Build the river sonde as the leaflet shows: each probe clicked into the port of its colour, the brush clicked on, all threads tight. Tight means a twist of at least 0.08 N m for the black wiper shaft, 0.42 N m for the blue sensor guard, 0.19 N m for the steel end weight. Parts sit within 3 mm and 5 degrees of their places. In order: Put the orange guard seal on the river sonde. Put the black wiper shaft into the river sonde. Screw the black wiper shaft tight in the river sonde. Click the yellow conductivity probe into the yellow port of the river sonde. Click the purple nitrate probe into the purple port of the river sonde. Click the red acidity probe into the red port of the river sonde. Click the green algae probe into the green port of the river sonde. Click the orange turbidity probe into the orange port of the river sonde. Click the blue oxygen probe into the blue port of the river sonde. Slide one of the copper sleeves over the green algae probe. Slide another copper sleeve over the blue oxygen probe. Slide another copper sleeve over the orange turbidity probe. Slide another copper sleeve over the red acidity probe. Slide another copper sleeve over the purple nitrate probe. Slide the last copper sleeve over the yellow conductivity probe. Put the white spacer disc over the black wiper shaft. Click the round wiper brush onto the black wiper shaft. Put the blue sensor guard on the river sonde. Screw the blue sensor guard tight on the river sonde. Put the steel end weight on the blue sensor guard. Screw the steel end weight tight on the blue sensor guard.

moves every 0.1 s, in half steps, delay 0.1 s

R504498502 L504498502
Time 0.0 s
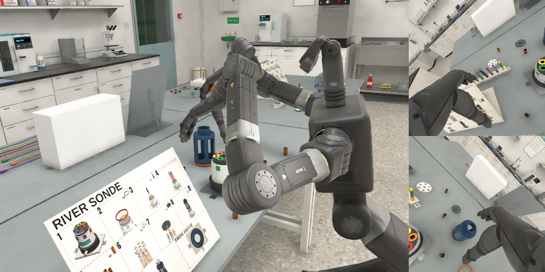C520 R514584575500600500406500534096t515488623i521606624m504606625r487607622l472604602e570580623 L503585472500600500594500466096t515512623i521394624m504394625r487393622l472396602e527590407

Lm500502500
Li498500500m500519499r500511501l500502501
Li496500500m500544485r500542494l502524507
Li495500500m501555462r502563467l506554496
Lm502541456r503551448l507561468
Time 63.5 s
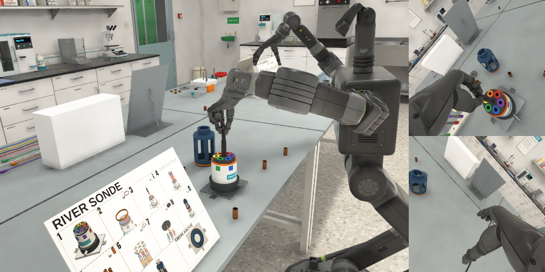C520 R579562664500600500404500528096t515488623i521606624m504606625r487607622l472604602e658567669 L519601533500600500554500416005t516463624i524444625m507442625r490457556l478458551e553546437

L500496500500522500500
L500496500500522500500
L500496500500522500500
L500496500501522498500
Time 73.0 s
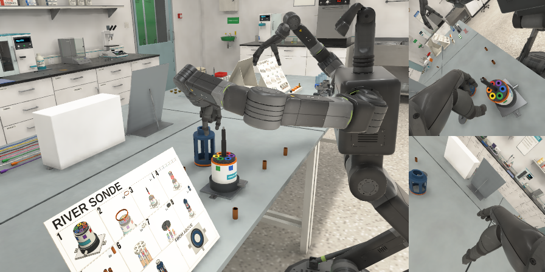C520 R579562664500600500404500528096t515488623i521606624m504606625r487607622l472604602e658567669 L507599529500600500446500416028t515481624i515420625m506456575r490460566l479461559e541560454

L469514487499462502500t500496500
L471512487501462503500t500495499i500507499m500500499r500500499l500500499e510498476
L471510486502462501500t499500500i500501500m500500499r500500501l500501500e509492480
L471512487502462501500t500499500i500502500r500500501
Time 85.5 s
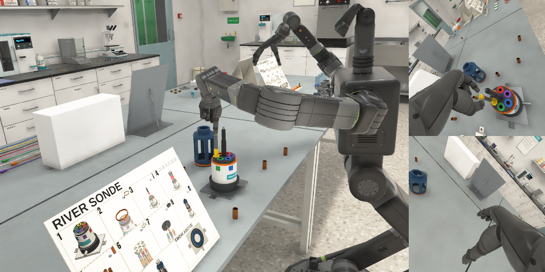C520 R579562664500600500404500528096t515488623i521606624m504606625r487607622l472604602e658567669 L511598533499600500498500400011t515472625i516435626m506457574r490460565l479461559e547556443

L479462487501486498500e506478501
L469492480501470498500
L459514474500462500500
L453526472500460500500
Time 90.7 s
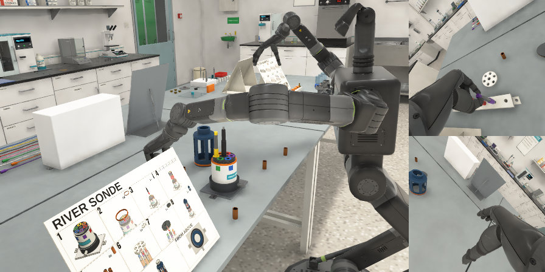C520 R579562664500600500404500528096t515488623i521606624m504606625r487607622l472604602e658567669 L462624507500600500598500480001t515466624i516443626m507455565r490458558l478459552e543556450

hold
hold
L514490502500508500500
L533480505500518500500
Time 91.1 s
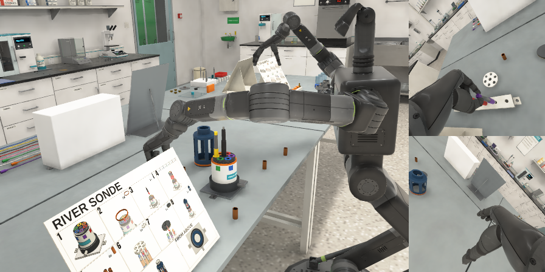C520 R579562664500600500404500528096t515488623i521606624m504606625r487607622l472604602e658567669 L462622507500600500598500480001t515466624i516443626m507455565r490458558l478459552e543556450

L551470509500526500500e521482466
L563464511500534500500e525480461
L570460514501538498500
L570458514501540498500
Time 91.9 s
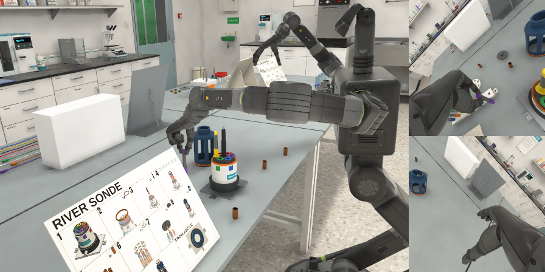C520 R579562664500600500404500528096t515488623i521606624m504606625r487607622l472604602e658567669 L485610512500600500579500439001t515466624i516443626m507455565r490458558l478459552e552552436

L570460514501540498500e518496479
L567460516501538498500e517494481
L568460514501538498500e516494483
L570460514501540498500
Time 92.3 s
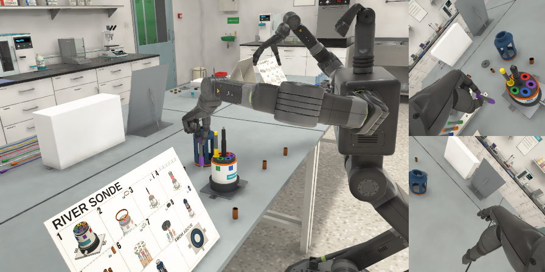C520 R579562664500600500404500528096t515488623i521606624m504606625r487607622l472604602e658567669 L499602516499600500560500420001t515466624i516443626m507455565r490458558l478459552e556551431

L568462514501540498500
L567460516501540498500
L564466523500538500500
L556474532500538500500
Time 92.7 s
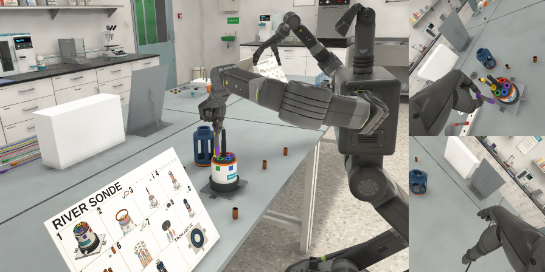C520 R579562664500600500404500528096t515488623i521606624m504606625r487607622l472604602e658567669 L514594519500600500534500406001t515466624i516443626m507455565r490458558l478459552e558551428

L544482545499536497500
L531492550499534497500e473490538
L523510549501528498500e473496538
L517528542501524498500e475504533
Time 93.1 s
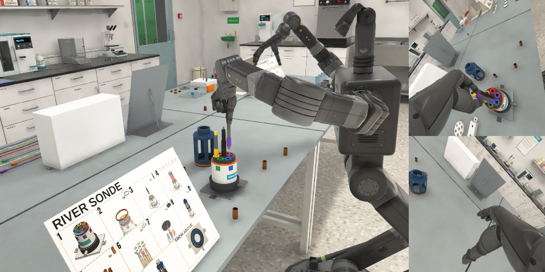C520 R579562664500600500404500528096t515488623i521606624m504606625r487607622l472604602e658567669 L523590527500600500509500400001t515466624i516443626m507455565r490458558l478459552e555549433

L510536524500514500500e483510519
L503536508e491514505
L501522498502500501500e499508497
hold
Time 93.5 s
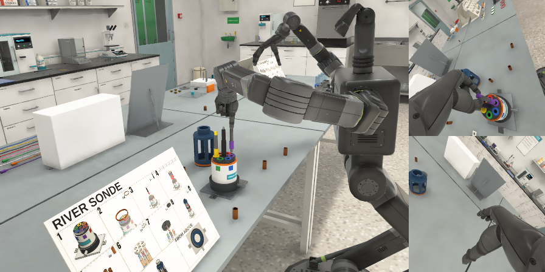C520 R579562665500600500404500528096t515488623i521606624m504606625r487607622l472604602e658567669 L526597534500600499498499400001t515466624i516443626m507455565r490458558l478459552e551551438

hold
hold
hold
L501506498
L501512498
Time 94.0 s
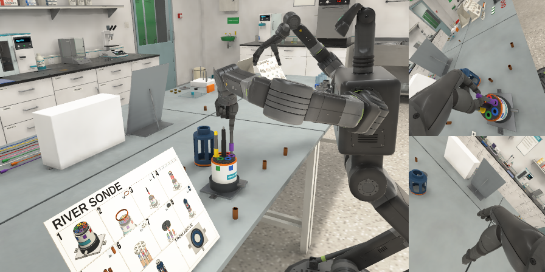C520 R579562664500600500404500528096t515488623i521606624m504606625r487607622l472604602e658567669 L525598534500600500498500400001t515466624i516443626m507455565r490458558l478459552e551551438

L501516498
L501512498
L501508498
hold
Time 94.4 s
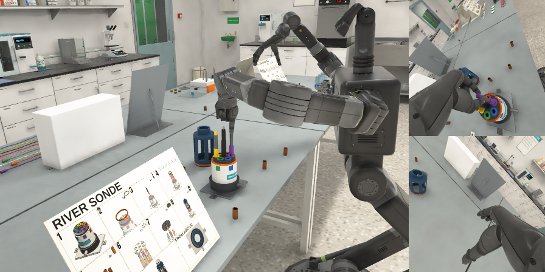C520 R579562664500600500404500528096t515488623i521606624m504606625r487607622l472604602e658567669 L525601534500600500498500400001t515465624i516443626m507455565r490458558l478459552e551552438

hold
hold
L500506496t502486496i502514495
L498512495t503479492i504521491
L498516495t503476491i504524490m500500499r500499499
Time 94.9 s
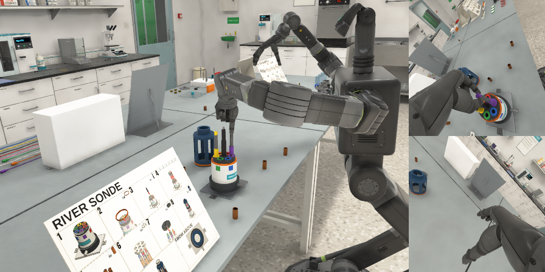C520 R579562664500600500404500528096t515488623i521606624m504606625r487607622l472604602e658567669 L525601534500600500498500400001t515465624i516443626m507455565r490458558l478459552e551553437

L499518497r500499498
L500520496i504524489m500500498l500499499
L500522496
hold
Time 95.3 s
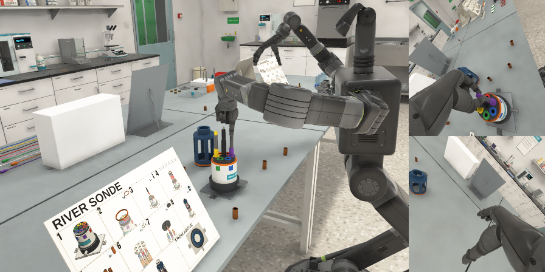C520 R580562664500600500404500528096t515488623i521606624m504606625r487607622l472604602e658567669 L525603534499600501498501400000t515464624i518444626m507455563r490457556l478458551e551554437

hold
L500504496
L500496496
L499494497t505477491
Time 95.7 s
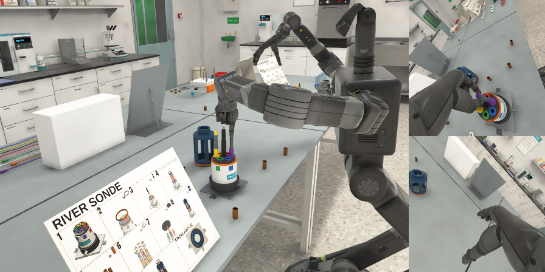C520 R580562664500600500404500528096t515488623i521606624m504606625r487607622l472604602e658567669 L525603533500600500498500400000t515465624i518444626m507455563r490457556l478458551e550554437

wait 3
Lt502488496i501512495
Lt499500500i500501500
Lt500501500i500499500
Lt500501500i500499500
Lt500502500i500499500
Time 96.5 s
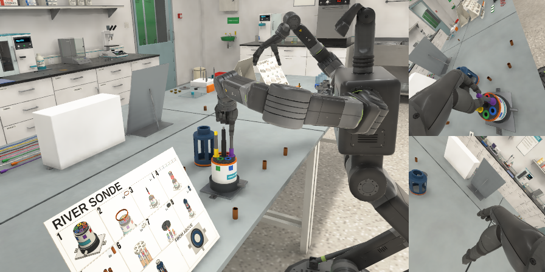C520 R579562664500600500404500528096t515488623i521606624m504606625r487607622l472604602e658567669 L525603533500600500498500400003t516467625i518442626m507455563r490457556l478458551e550554437

Lt500502500i500498500
Lt500506499i499492499m500501504r500501502l501502502
Lt500504499i498493499m500502507r500502506l500501503
Lt500502500m500502508r500500505l501502505
Li498499500m500500506r500501503l500501504
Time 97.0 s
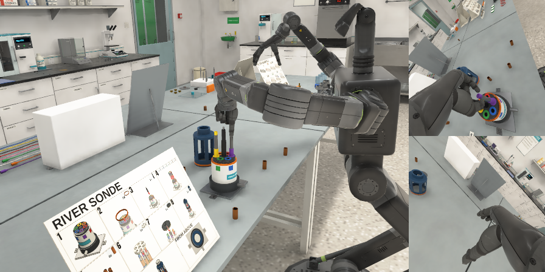C520 R579562664500600500404500528096t515488623i521606624m504606625r487607622l472604602e658567669 L525603533500600500498500400011t515472624i516435625m507457568r490459560l478459553e550554437

L501488498r500500502
L501468498m500500502r500500502l500500502
L499448497m500500502r500500502e506478502
L495434496r500500502l501500502e507472505
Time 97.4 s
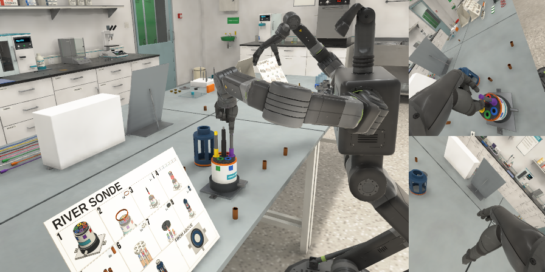C520 R579562664500600500404500528096t515488623i521606624m504606625r487607622l472604602e658567669 L525599533500600500498500400011t515472625i515434625m507457573r490459563l478460557e551553437

L485440489500492500500r500500502e508476501
L471464481500478500500r500500502e509486495
L456488475500468500500r500501501l500500501e511490489
L448498469500464500500r500501501
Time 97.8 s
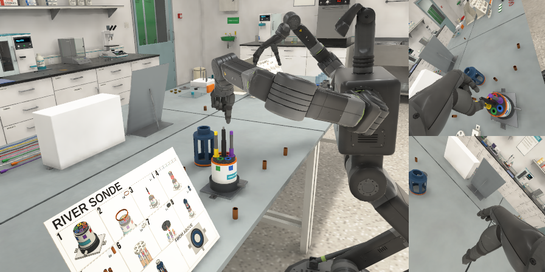C520 R579562665500600500404500528096t515488623i521606624m504606625r487607622l472604602e658567669 L521589531500600500508500400011t515472625i515434625m507457574r490459565l479460559e552548437

L444504468500462500500
L444508468500460500500
L445510470500462500500
L445512470500462500500
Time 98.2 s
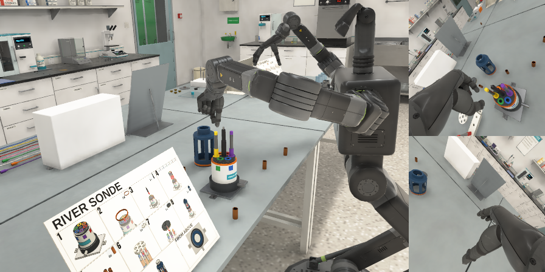C520 R579562664500600500404500528096t515488623i521606624m504606625r487607622l472604602e658567669 L509590525500600500535500406011t515472625i515434625m507457574r490460566l478461559e554548435

L447516471499462502500
L447520471499462502500e504490500
L449524472499462502500
L451524473499462502500
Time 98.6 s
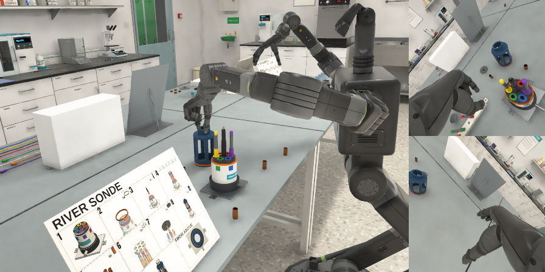C520 R579562664500600500404500528096t515488623i521606624m504606625r487607622l472604602e658567669 L498594519501600500559500419011t515472625i515434625m507457574r490460566l478461559e555547434

L451526473500462500500
L449528472500462500500
L449530472500462500500
L449528472499460502500
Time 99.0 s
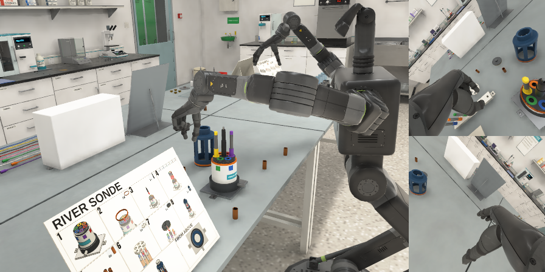C520 R579562664500600500404500528096t515488623i521606624m504606625r487607622l472604602e658567669 L488600514501600500579499438011t515472625i515434625m507457574r490460566l478461559e554547436

L451528473499462502500
L451528473501462503500e489494521
L452528471499462502500e486500522
L451524473499462502500e482512523
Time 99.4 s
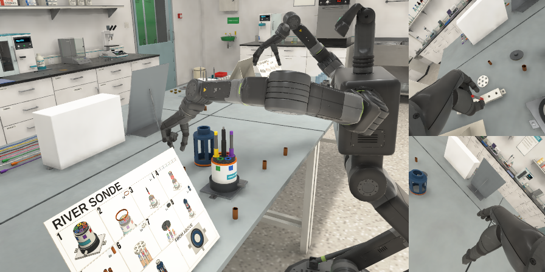C520 R579562664500600500404500528096t515488623i521606624m504606625r487607622l472604602e658567669 L476607508500600500594500465011t515472625i515434625m507457574r490460566l478461559e551547441

L451526473500462500500e480522522
L449528472500460500500
L452530471500460500500
L451528473499462502500
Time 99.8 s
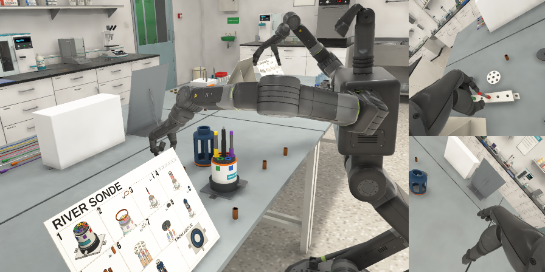C520 R579562664500600500404500528096t515488623i521606624m504606625r487607622l472604602e658567669 L466612503501600500599499489011t515472625i515434625m507457574r490460566l478461559e547550445

L456530475499466502500
L462536477499470502500
L474542485500478500500
L489548491
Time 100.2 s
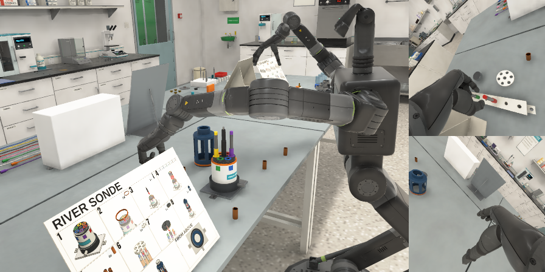C520 R579562664500600500404500528096t515488623i521606624m504606625r487607622l472604602e658567669 L457620499500600500599500513011t515472625i515434625m507457574r490460566l478461559e543554452

L498546495e494534499
L502542496
L501528498
L501514498
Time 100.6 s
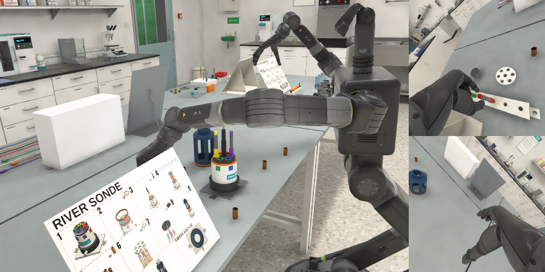C520 R579562664500600500404500528096t515488623i521606624m504606625r487607622l472604602e658567669 L456629498501600500599499515011t515472625i515434625m507457574r490460566l478461559e541560453

hold
hold
hold
L504498500t500494500i501505500
L504498502
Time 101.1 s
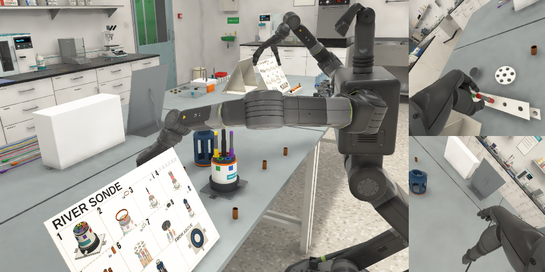C520 R579562664500600500404500528096t515488623i521606624m504606625r487607622l472604602e658567669 L456630498501600500599500515011t516472625i515435625m507457574r490460566l478461559e541561454

Lt499494500i500506500
Lt499495500i500505500
Lt499495500i500505500
Lt500498499i500503499
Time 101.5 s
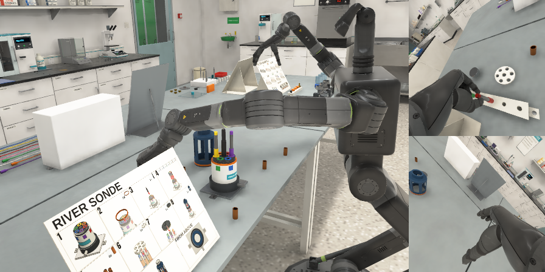C520 R579562664500600500404500528096t515488623i521606624m504606625r487607622l472604602e658567669 L457630498500600500599500515001t515465625i516440626m507457574r490460566l478461559e541561454

Lt501494498i501506498m500500499r500500498l501500499
Lt501492497i501508497m500500497r500500497l501500497
Lt501491497
L503494499i501508498m500500497r500500497l500500497
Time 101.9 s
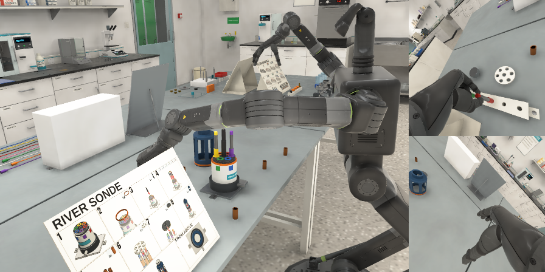C520 R579562664500600500404500528096t515488623i521606624m504606625r487607622l472604602e658567669 L457630498501600500599499515000t515464624i516442626m507457572r490460564l479460558e541561454

L503482499m500500497r500500497l500500498
L501468498t501492498m500500497l500500498
L501462498m500500497r500500497l500499498
L503464499
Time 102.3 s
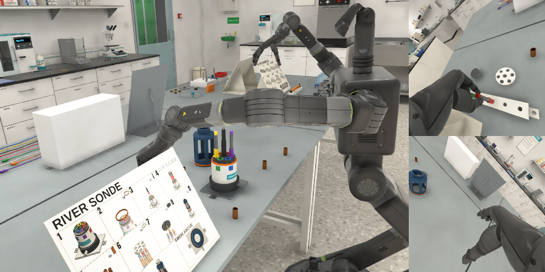C520 R579562664500600500404500528096t515488623i521606624m504606625r487607622l472604602e658567669 L457626498500600500599500515000t515464624i516442626m507457569r490460561l479460555e541560453

L503476499m500500497r500499498l500499498
L501488498
hold
Lm500499499r500499499
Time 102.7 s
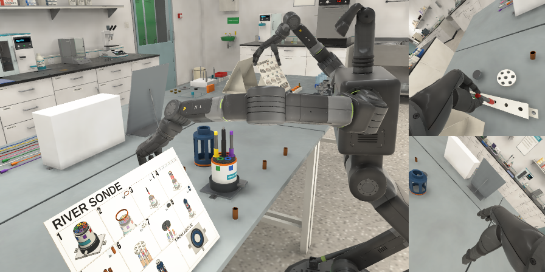C520 R579562664500600500404500528096t515488623i521606624m504606625r487607622l472604602e658567669 L457623499501600500599499515000t515464625i516442626m507456566r490459559l478459553e542558453

hold
hold
L514490508499502502500
L528482521499508502500
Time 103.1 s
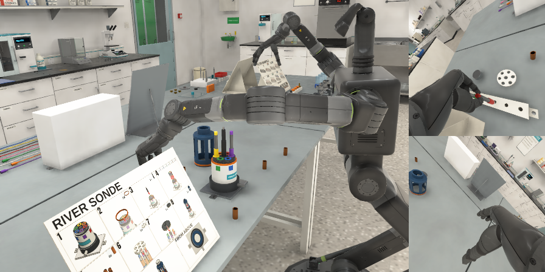C520 R579562664500600500404500528096t515488623i521606624m504606625r487607622l472604602e658567669 L457623499500600500599500515001t515464625i516442626m507456565r490458558l478459553e542558453

L547468537502514501500e513472486
L563460551502520501500
L576452563500524500500
L580450567500526500500
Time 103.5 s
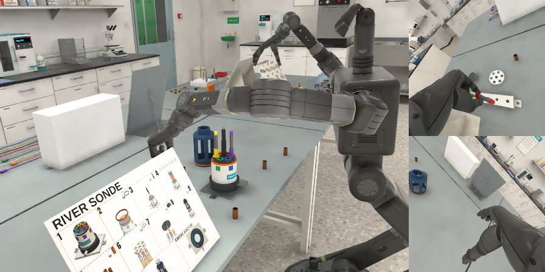C520 R579562664500600500404500528096t515488623i521606624m504606625r487607622l472604602e658567669 L467616508499600500600501504001t515464625i516442626m507455565r490458558l478459553e544553450

L581448569500526500500e513468495
L581448569500526500500e512464503
L581448569500526500500e510466507
L582450567500526500500e509468510
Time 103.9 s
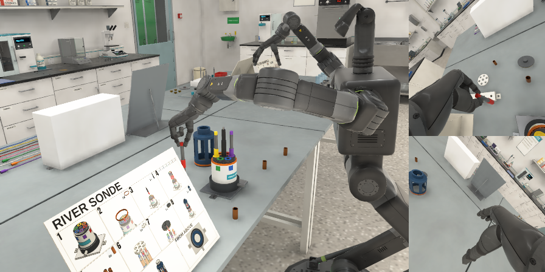C520 R579562664500600500404500528096t515488623i521606624m504606625r487607622l472604602e658567669 L484606522498600500599502485001t515464625i516442626m507455565r490458558l478459553e547547449

L582448567500526500500e507468514
L582448567501528498500e506470516
L582452563501526498500e507470520
L584456553500526500500
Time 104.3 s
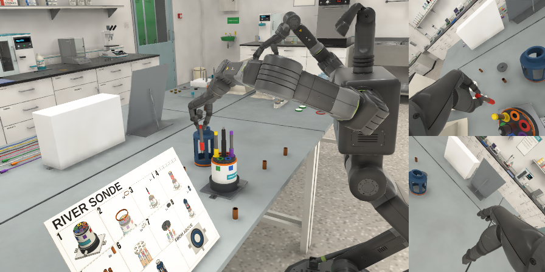C520 R579562665500600500404500528096t515488623i521606624m504606625r487607622l472604602e658567669 L501596536498600500594502467001t515464625i516442626m507455565r490458558l478459553e548540452

L580468527502522501500
L572484500502520501500
L564506484501516498500
L552524481501514498500
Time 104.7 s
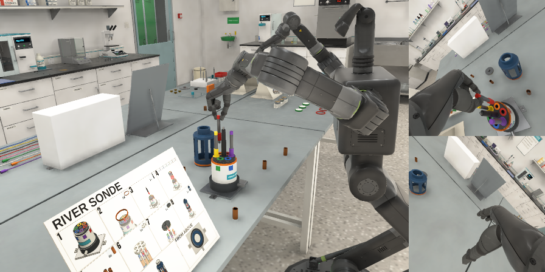C520 R579562665500600500404500528096t515488623i521606624m504606625r487607622l472604602e658567669 L516591541497600501588503452001t515464625i516442626m507455565r490458558l478459553e550537451

L533536488e503510484
L513536495e497508497
L503524499
hold
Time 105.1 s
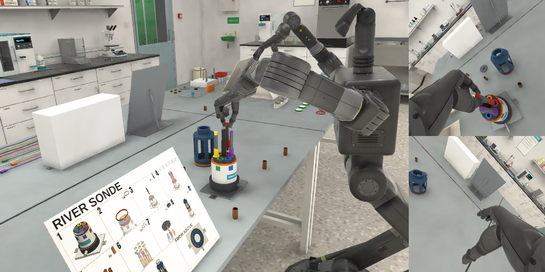C520 R579562664500600500404500528096t515488623i521606624m504606625r487607622l472604602e658567669 L522598539498600501586502448001t515464625i516442626m507455565r490458558l478459553e551539447

Lt502492498i501508497r500499499
hold
hold
hold
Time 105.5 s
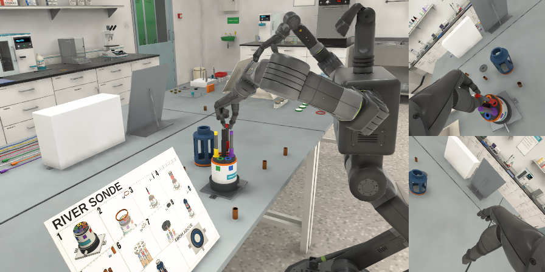C520 R579562664500600500404500528096t515488623i521606624m504606625r487607622l472604602e658567669 L522598539498600501586502448001t515464625i516442626m507455565r490458557l478459553e551539447

L499506497
L497512497
L497514497
L499512497
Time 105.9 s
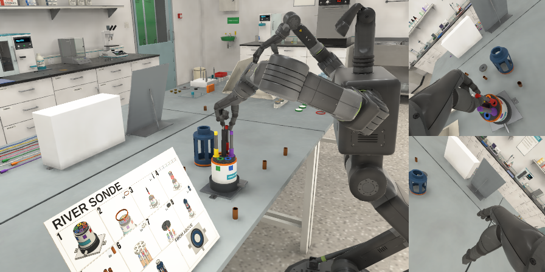C520 R579562665500600500404500528096t515488623i521606624m504606625r487607622l472604602e658567669 L522600539498600501586502448001t515464625i516442626m507455565r490458557l478459552e550540447

hold
L502506496
hold
hold
L500510496t502489497i502509497
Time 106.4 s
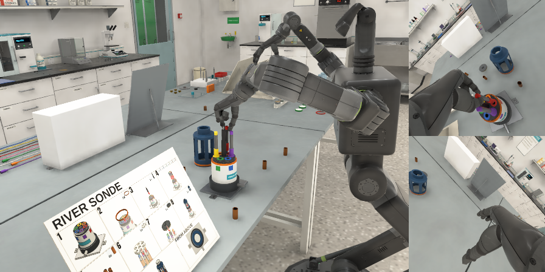C520 R579562664500600500404500528096t515488623i521606624m504606625r487607622l472604602e658567669 L522601539498600501586503448001t515464625i516442625m507455565r490458557l478459552e550540447

L502516496t503482494i503516494r500500501
L502520496t503477491i504521491r499500500
L502524496i503521491m500500499l500499499
L502528496t502477491m500500498r500499499
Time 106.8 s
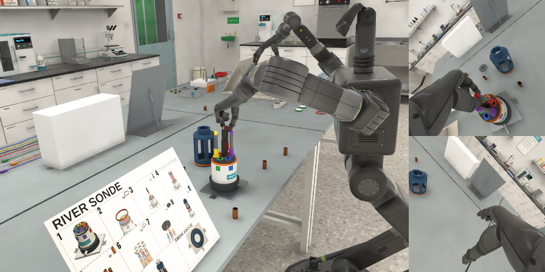C520 R580562664500600500404500528096t515488623i521606624m504606625r487607622l472604602e658567669 L522601540497600502586504449000t516463624i516443625m507455565r490458558l478459552e550541447

L500530496i503522491r500499499
L498510499t502484493i498515493r500499499l500500499
L501500498i499516492
L503492497t502501502i500499502m499501511r500503510l501503508
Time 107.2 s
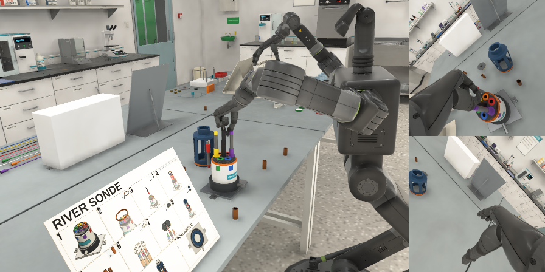C520 R579562664500600500404500528096t515488623i521606624m504606625r487607622l472604602e658567669 L522606539498600501586502449000t513456622i517448624m507456563r490457556l478458551e549543447

Li500500502r500503510
Lt502499502i500501501
Lt502493498i501508497r500500501
Lt503483494i503517493m500500498r500500497l500499498
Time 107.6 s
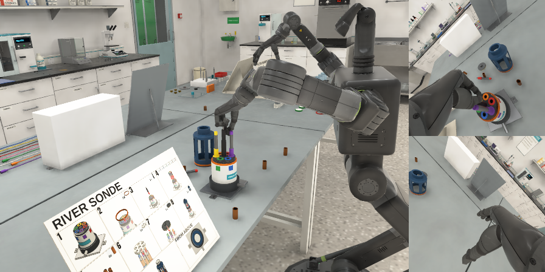C520 R579562665500600500404500528096t515488623i521606624m504606625r487607622l472604602e658567669 L522605539498600501586502448000t514459625i517447626m506457574r490460566l479461559e549542447

Lt504476489i504523489m500500497l501500497
Li504523489m500500497r500500497l501499497
Lm500500497r500500497l501499498
Lm500500497l501500498
